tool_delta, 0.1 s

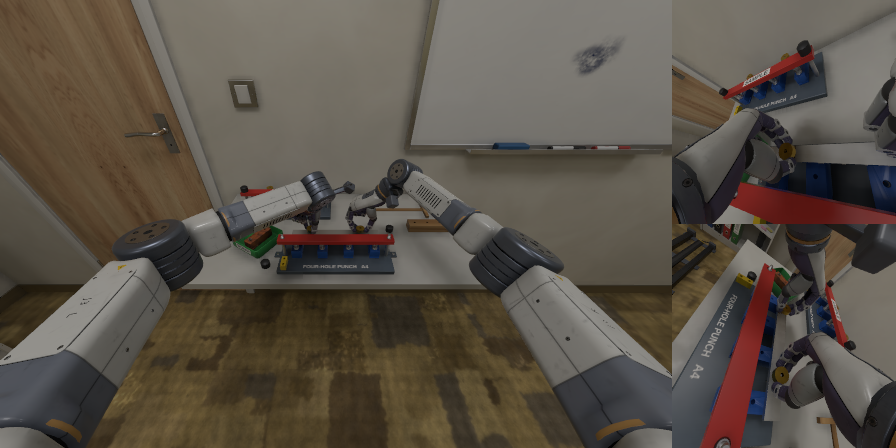R 79 471 578, 0 100 0, -96 0 29, 21, tips 15 28 124, 23 64 125, 6 64 125, -9 40 64, -21 39 58. L -80 471 578, 0 100 0, 46 0 -89, 19, tips 15 -29 124, 23 -63 125, 6 -64 125, -10 -40 64, -21 -39 58. Base. Head 0 38. Camera 528, 0 62 79, 100 0 0

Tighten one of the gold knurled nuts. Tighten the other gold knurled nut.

R500500500500500539484t501514497i499495498m499494498r500500497l501500497 L500500501500500539484t502480493i498512496m500511495r500500497l501500498 B500500500
